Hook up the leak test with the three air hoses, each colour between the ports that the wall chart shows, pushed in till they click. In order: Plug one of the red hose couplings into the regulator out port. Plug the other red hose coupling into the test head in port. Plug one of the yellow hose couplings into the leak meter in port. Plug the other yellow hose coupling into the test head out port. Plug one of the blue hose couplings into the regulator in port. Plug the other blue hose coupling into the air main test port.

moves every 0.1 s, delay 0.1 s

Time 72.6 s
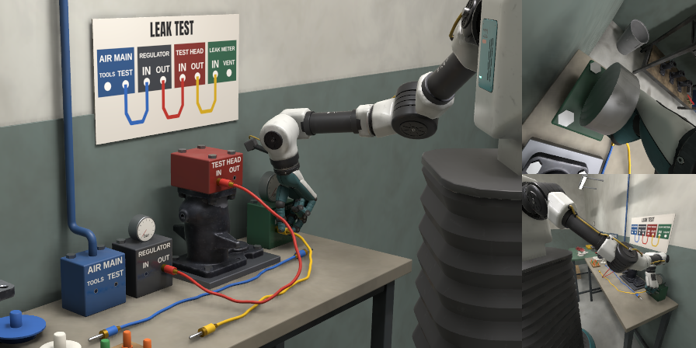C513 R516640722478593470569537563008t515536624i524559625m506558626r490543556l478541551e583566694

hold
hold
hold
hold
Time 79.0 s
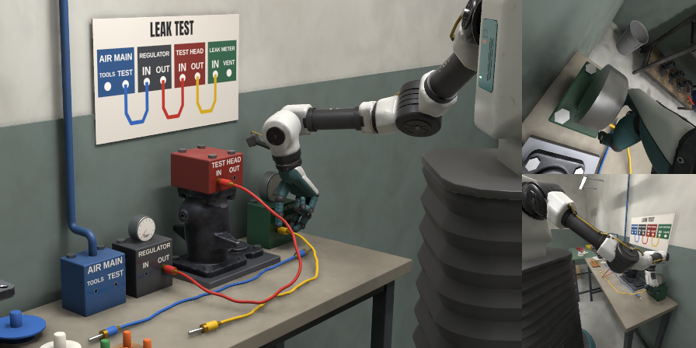C513 R518636721478593470569536563034t515522624i524571625m507571625r490540564l479540558e586565696

R504479484496504504500m500499500r500500502l500500501
R497480478492508507500l500500501
R491476468487513511500
R487469458483518514500
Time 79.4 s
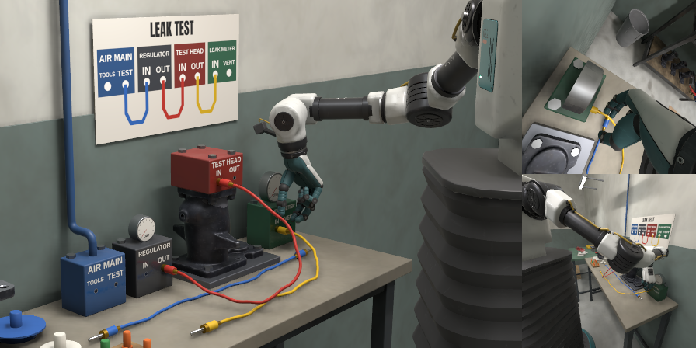C513 R517628713466587464571548551032t515523624i524570625m506570625r490540566l478539559e592560700

R486461451478522514500
R485457446474525513500
R485457447473527510500
R484460449472528508500
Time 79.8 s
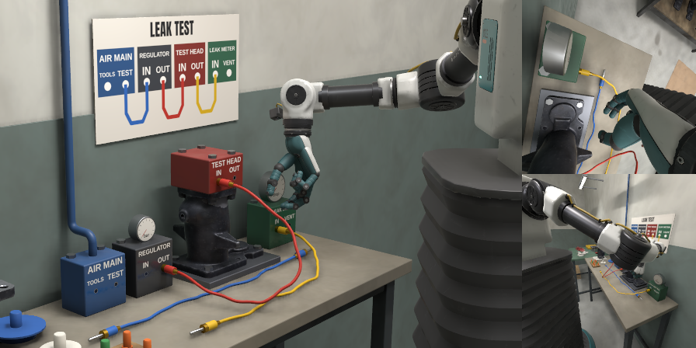C513 R511611692440566456571570508032t515523624i524570625m506570625r490540566l479539559e599552706

R484462453472528506500
R484465458472528504500
R484469464472527502500
R484473468472528501500
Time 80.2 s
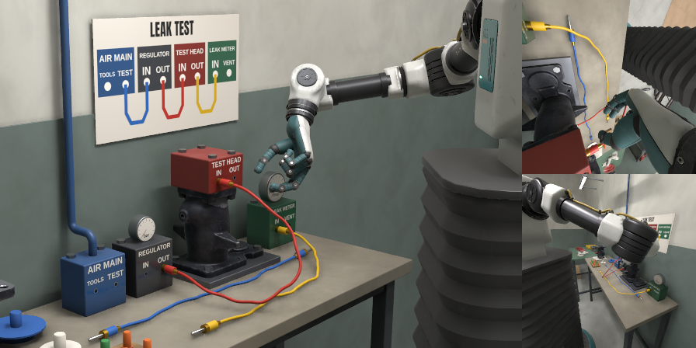C513 R504597676420547462560566456032t515523624i524570625m506570625r490540566l479539559e603546708

R484477473473528500500
R484480477473529499500
R485483481473529498500
R487488485473529497500
